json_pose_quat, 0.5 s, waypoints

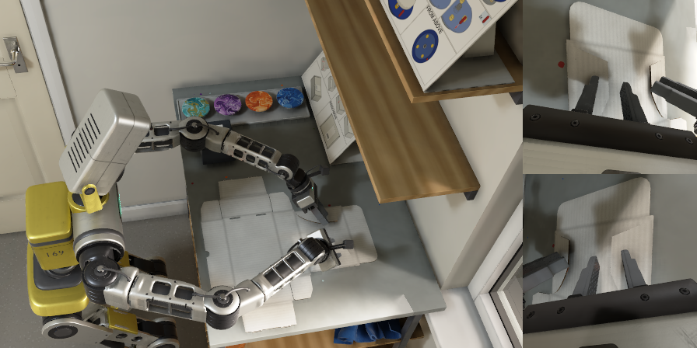R 691 -143 830, 53 39 -75, 20 -92 -34, 35. L 695 -29 830, 49 -44 -75, -28 -90 35, 34. Base. Camera 197 -1030 2433, 17 59 -79, 97 -23 4
{"right": {"position": [0.691, -0.143, 0.830], "rotation": [0.198, -0.934, -0.043, -0.295], "gripper": 0.035}, "left": {"position": [0.695, -0.029, 0.830], "rotation": [0.212, 0.931, -0.084, 0.284], "gripper": 0.034}, "base": [0.000, 0.000, 0.000]}

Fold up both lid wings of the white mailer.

{"right": {"position": [0.671, -0.192, 0.890], "rotation": [0.074, -0.962, -0.001, -0.264], "gripper": 0.051}, "left": {"position": [0.681, 0.023, 0.889], "rotation": [0.084, 0.961, -0.045, 0.259], "gripper": 0.050}}
